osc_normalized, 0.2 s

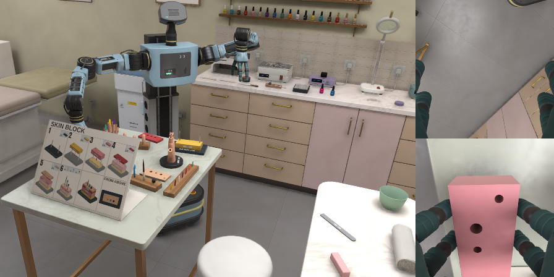R 396 -626 61, 0 1 -100, 79 62 0, 50, tips 19 -33 131, 19 33 131, -19 33 131, -19 -33 131. L 424 235 329, 0 0 -100, -97 26 0, 112, tips 19 66 131, 19 -66 131, -19 -66 131, -19 66 131. Base. Camera 1982 -886 809, -78 47 -41, 50 87 4

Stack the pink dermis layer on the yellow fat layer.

[-0.084, 0.226, 0.160, 0.000, 0.001, 0.224, 0.38, 0.000, 0.000, 0.000, 0.000, 0.000, 0.000, 0.000, 0.000, 0.000, 0.000, 0.000, 0.000, -0.003, 0.001, 0.001, 0.000, 0.000, 0.000, -1.00, 0.000, 0.000, 0.000, 0.000, 0.000, 0.000, 0.000, 0.000, 0.000, 0.000, 0.000, 0.000, 0.000, 0.000, 0.000]
